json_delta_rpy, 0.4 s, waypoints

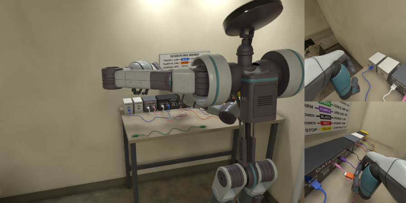R 762 42 77, 26 4 -97, 19 -98 0, 0, tips 24 46 133, 28 66 136, 9 55 79. L 722 380 218, 25 -7 -97, -29 -96 0, 4, tips 24 -40 133, 26 -76 135, 9 -54 92. Base. Camera -958 671 817, 91 -21 -36, -23 -97 -2

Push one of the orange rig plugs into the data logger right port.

{"right": {"position": {"x": 29.6, "y": 23.5, "z": -16.8}, "rotation": {"roll": 0.3, "pitch": -0.3, "yaw": -10.2}, "thumb": {"thumb_x": 1.2, "thumb_y": 6.1, "thumb_z": -3.2}, "index": {"index_x": 1.3, "index_y": -6.0, "index_z": -3.8}, "middle": {"middle_x": 0.0, "middle_y": 0.0, "middle_z": -0.1}}, "left": {"position": {"x": -0.3, "y": 0.3, "z": -0.1}, "rotation": {"roll": -0.1, "pitch": 0.0, "yaw": 0.0}, "thumb": {"thumb_x": 0.1, "thumb_y": -0.7, "thumb_z": 0.3}, "index": {"index_x": -0.1, "index_y": 0.2, "index_z": -0.1}, "middle": {"middle_x": 0.0, "middle_y": -0.2, "middle_z": 0.0}}, "base": {"forward": -0.1, "left": 0.0, "turn_left": 0.0}}
